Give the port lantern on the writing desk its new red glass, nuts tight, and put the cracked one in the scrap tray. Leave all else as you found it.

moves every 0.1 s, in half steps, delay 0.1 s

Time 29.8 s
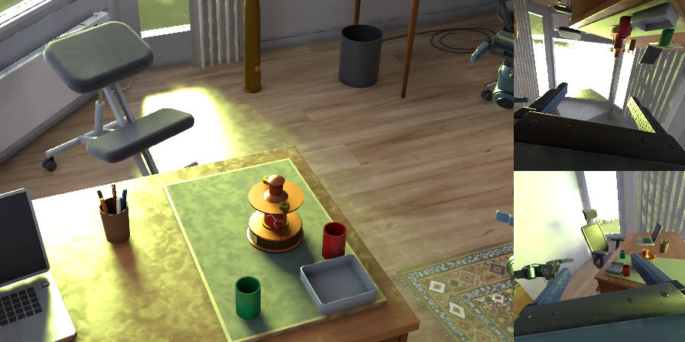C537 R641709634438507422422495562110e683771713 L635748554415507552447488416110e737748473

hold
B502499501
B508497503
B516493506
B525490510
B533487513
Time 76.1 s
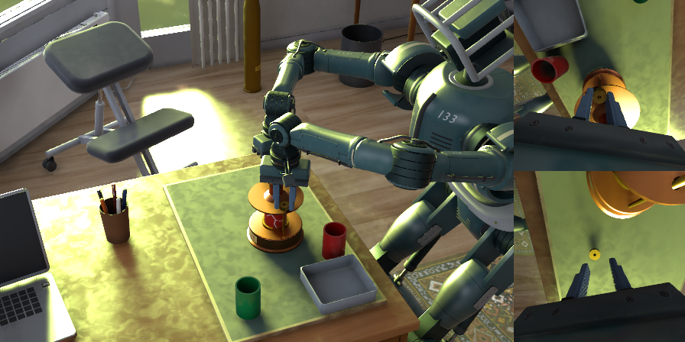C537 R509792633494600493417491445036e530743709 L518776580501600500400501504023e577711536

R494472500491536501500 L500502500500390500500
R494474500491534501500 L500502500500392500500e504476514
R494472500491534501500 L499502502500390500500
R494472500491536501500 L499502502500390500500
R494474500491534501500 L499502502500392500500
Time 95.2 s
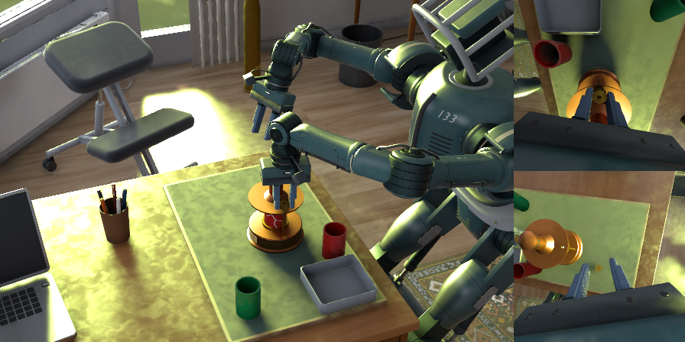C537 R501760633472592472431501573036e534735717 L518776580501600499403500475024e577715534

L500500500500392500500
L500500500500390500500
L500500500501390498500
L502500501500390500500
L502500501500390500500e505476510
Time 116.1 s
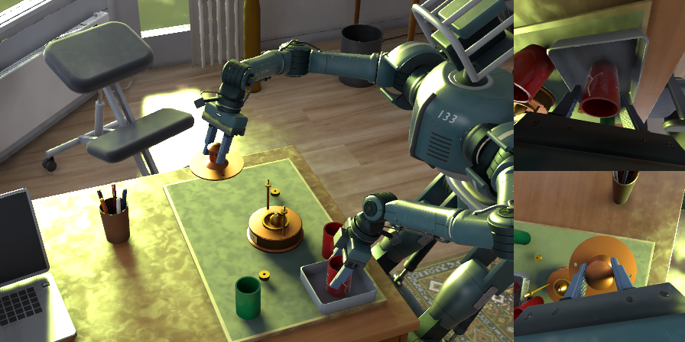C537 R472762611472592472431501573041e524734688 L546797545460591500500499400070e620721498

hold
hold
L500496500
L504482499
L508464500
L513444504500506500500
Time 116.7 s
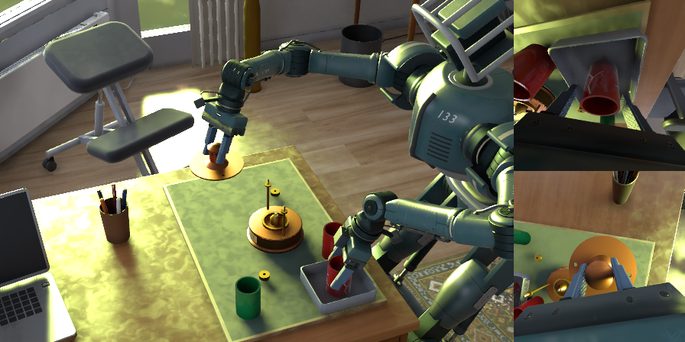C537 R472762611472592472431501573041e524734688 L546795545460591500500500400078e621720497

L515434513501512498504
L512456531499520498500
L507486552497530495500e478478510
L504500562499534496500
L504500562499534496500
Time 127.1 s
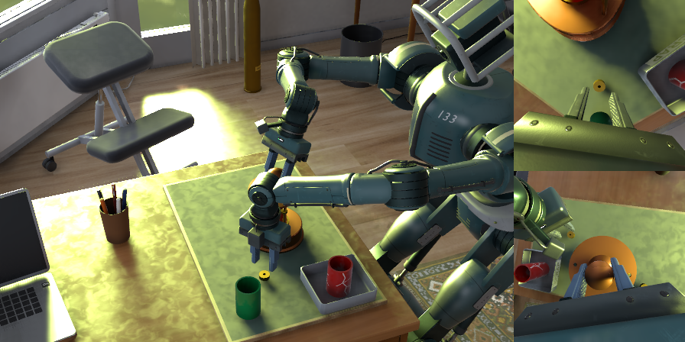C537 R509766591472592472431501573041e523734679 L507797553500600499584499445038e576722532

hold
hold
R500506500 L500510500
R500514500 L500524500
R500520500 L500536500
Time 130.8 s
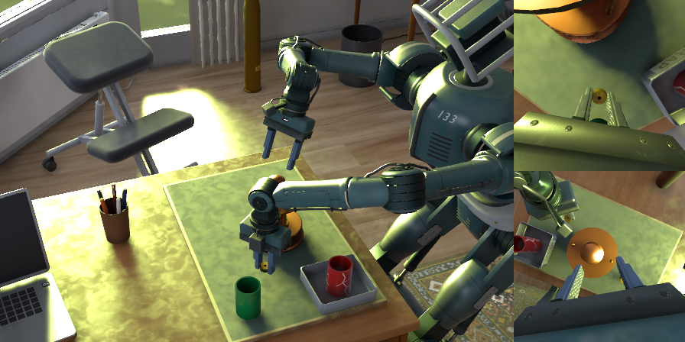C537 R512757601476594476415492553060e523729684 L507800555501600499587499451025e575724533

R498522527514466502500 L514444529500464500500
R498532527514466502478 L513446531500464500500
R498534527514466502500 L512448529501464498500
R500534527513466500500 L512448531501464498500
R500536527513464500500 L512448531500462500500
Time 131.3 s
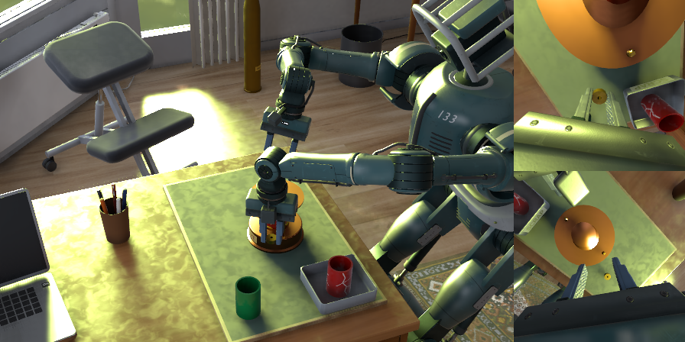C537 R512764608481596481403485521042e524732690 L511786563501600499599499484024e577714534

R498534527512464502500 L513446531500462500500
R498534527511464499500 L514448529500464500500
R498534527511466499500 L514448529500464500500
R500534527511466499500 L513450531502464501500
R500534527511464499500 L513458533500466500500
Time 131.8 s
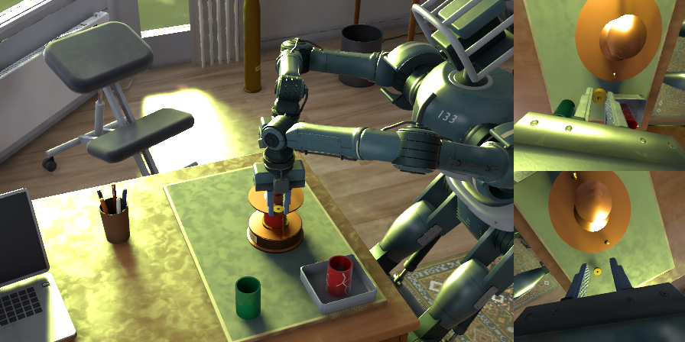C537 R511774616487598487402485485038e525736695 L515771571501600498598499520024e580704538

R499534525509464499500 L514470536500468500500e506470523
R498534527509464497500 L513482531500474500500e504476520
R498534527509464497500 L510492522500482500500
R499534525509464499500 L505498512500490500500
R498534527507464496500 L502500507
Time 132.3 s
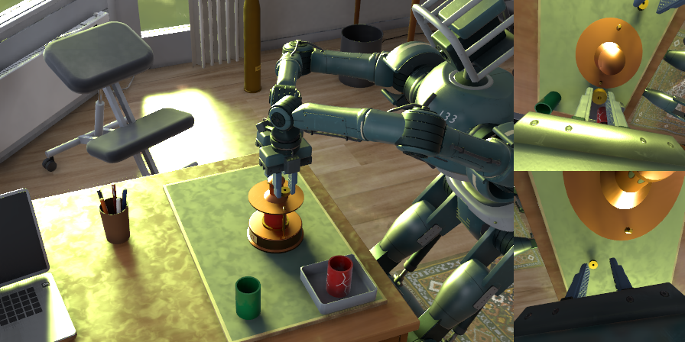C537 R511783623493599492413490451038e526740700 L518765579501600498590500543024e582697542

R500534527507464496500 L501500504500498500500
R500534527507464496500
R499532525506466495500
R497528522506468495500
R499524518505474497500e503500509
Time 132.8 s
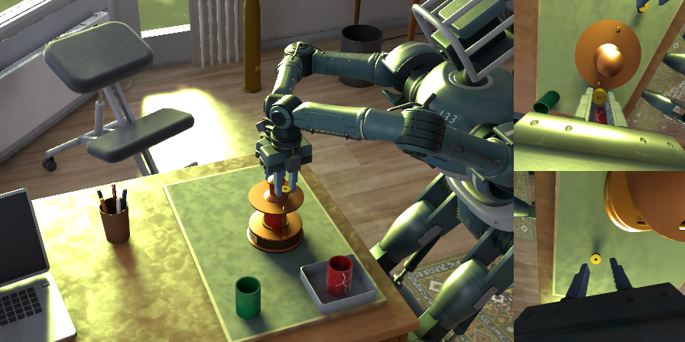C537 R511793630498600497434496425038e528743705 L518765579501600498590500544024e581697543

R500516513502484499500
R500508506501490498500 L500500500
R501504504
R499502502
R500500500502500501500
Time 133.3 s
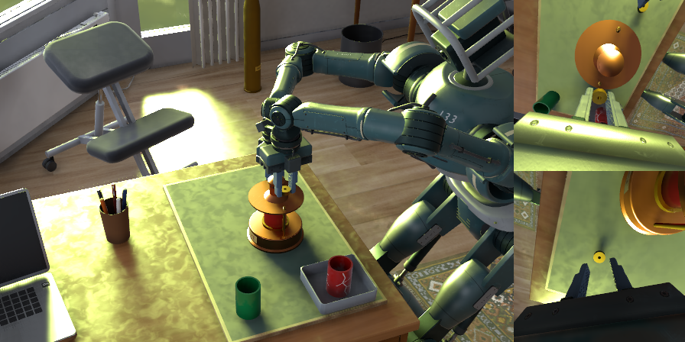C537 R511796633500600498444499417038e529744706 L518765579501600498590500544024e582697543

R500500500
R500500500500500500500
hold
R500506500 L500508500
R500516500 L500524500
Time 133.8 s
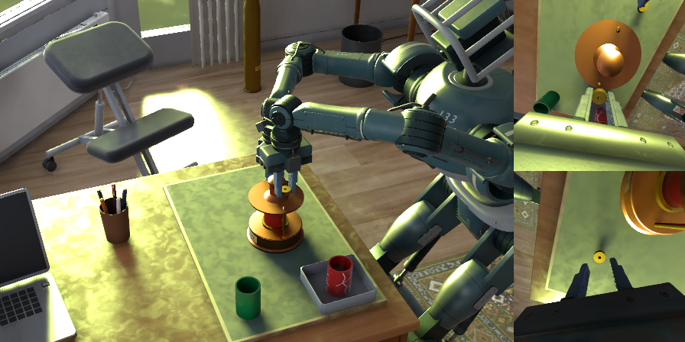C537 R511796633500600499444499417038e529744706 L518765579501600498590500544024e581697543

R500528500 L500534500
R500538500 L500538500
R502538499 L499532502
R501532498 L499524502
R501520498500500500481 L500516500
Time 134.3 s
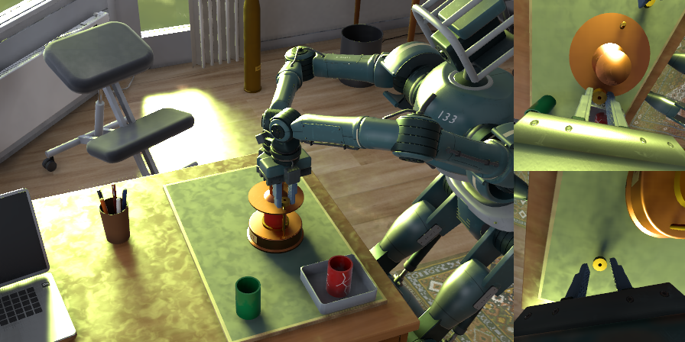C537 R511805633500600499444499417038e529747706 L518774580501600498590500544024e580700542

R500510500 L501510498
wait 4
R500498500500500500493
R500498500500500500504
hold
R500500500
hold
hold
hold
L500500500500544500500
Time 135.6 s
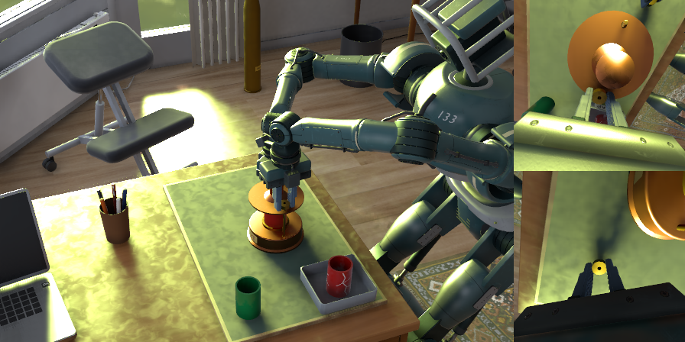C537 R511807633500600499444499417023e529748706 L518776580501600498590500544024e579701542

L500500500501588498500
L500502500501602498500
L500502500500602500500
L500502500501602498500
L498502499501602498500
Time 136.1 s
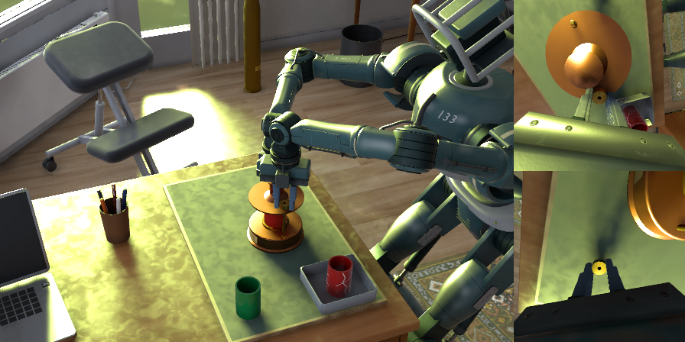C537 R511807633500600499444499417023e529748706 L518776580501600498596499473024e578705539

L498500499501604498500e496514493
L498500499501604498500
L500500500500602500500
L500500500500604500500
L499502502501604498500
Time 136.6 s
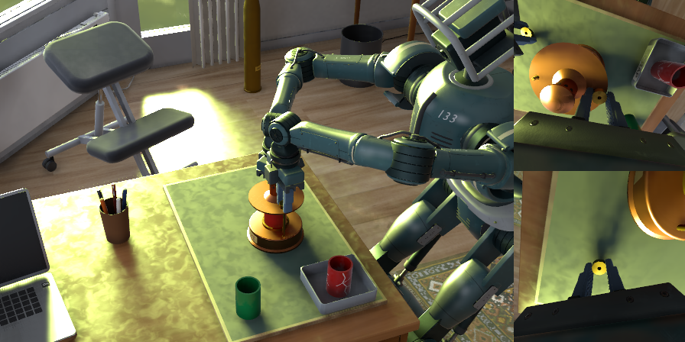C537 R511807633500600499444500417023e529748706 L518776580501600498532498405024e577710536

L499502502501604498500
L499502502502604501500
L499502502502604501500
L499502502501604498500e501508498
L499500502501604498500
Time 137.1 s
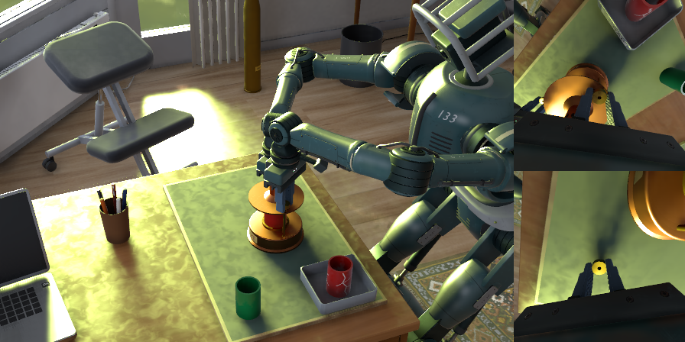C537 R511807633500600499444500417023e529748706 L518776580501600499438499422024e577715535

L499500502501604498500
L502500501502604499500
L502500501502604501500
L502500501500604500500
L502500501501604498500
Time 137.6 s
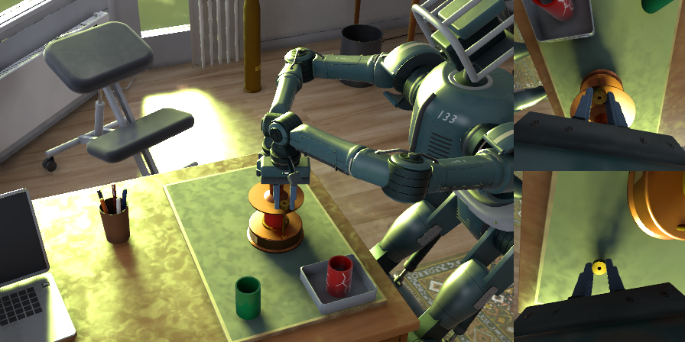C537 R511807633500600499444500417023e529748706 L518776580501600499400501509024e576718534

L502500501501604498500
L502500501501604498500e501504498
L502500501501604498500
L501500498500604500504
L501500498501604498500
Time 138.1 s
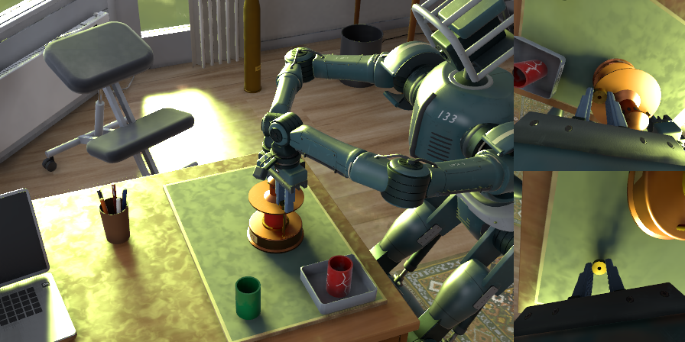C537 R511807633500600499444499417023e529748706 L518776580501600499444501583023e576720533

L501500498501602498500
L500500500500596500500
L500500500500560500500
L500500500500522500500
hold
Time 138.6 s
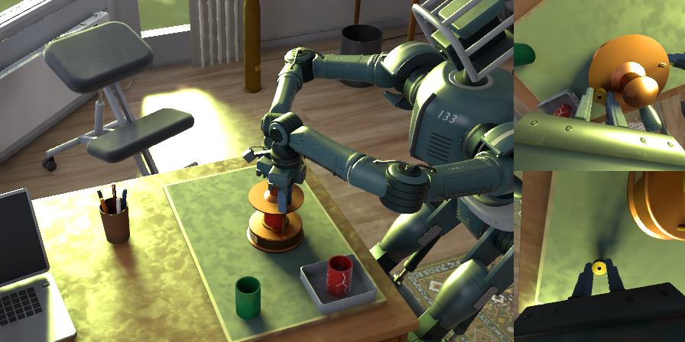C537 R511807633500600499444500417023e529748706 L518776580501600499534501594023e576723533

hold
L500502500500496500510
L500500500500486500507
L500500500500450500500
L500500500500410500500e501486502
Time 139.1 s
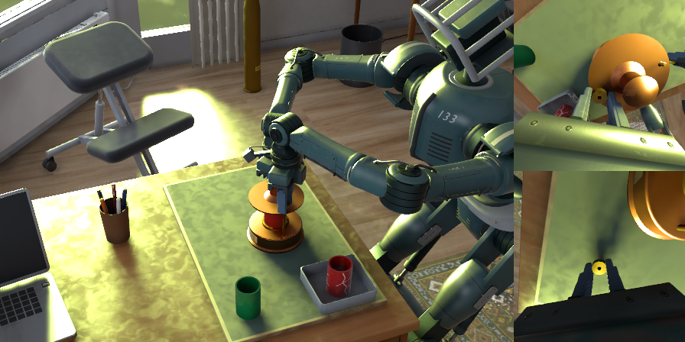C537 R511807633500600499444500417023e529748706 L518776580501600499532501595030e576723532

L500500500500394500500
L500500500500392500500
L500500500500390500500
L500500500500390500500
L500500500498390501500
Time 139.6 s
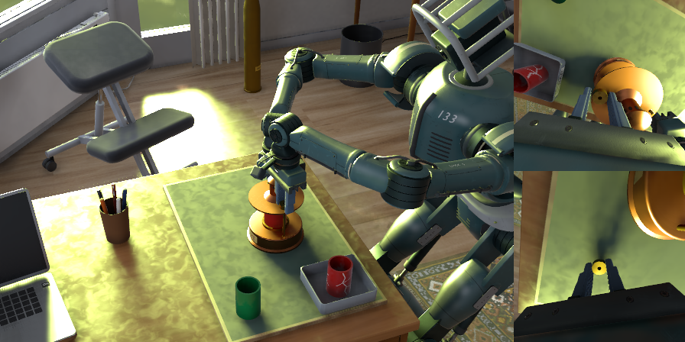C537 R511807633500600499444500417023e529748706 L518776580501600499441501581030e576720533

L500500500498390501500
L499500502500392500500e503484505
L499500502500392500500
L500500500499390502500
L500500500499390502500
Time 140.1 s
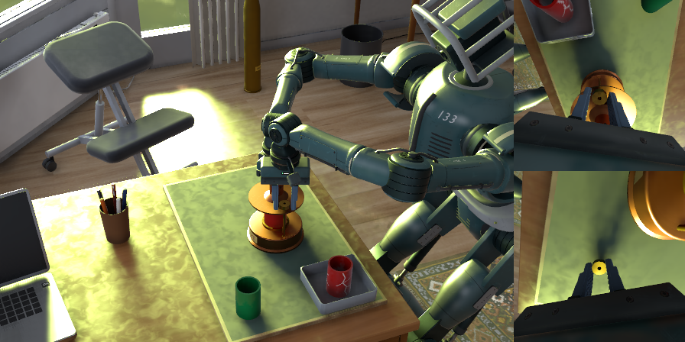C537 R511807633500600499444500417023e529748706 L518776580502600499400501490030e576717534

L500498500500392500500
L500500500500390500500
L500500500499390502500
L500500500499390502500e502480507
L500500500500392500500
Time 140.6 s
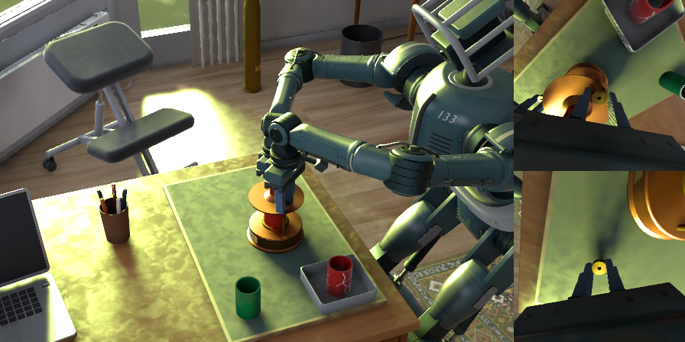C537 R511807633500600499444500417023e529748706 L518776580501600499459499409030e577714535

L500498500500392500500
L500500500500390500500
L500500500500390500500
L500500500498392501500
L499500502498392501500e504476516
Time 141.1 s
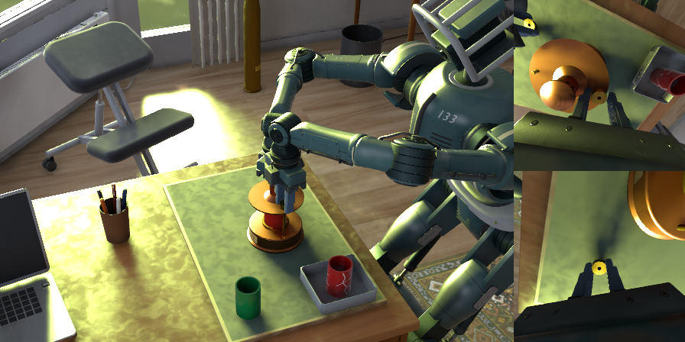C537 R511807633500600499444500417023e529748706 L518776580501600499558499419030e578709537

L499500502500390500500
L498500499500390500500
L501500498500390500500
L500498500499398502489
L500498500499440502500
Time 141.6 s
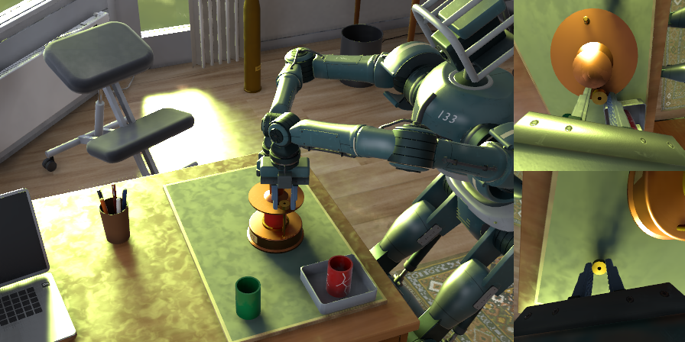C537 R511807633500600499444500417023e529748706 L518776580501600499600499510030e578704540

L500500500500492500500
L500502500501548498500
L500500500501590498500
L500500500500606500500
L501500498500608500500
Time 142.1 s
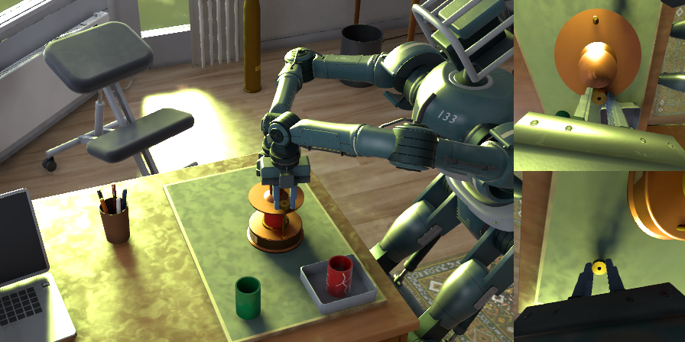C537 R511807633500600499444499417023e529748706 L518776580502600499600498500025e578705540

L499500498500610500500e497514491
L498500499500608500500
L498500499500608500490
L498500499501610498500
L498500499501610498500
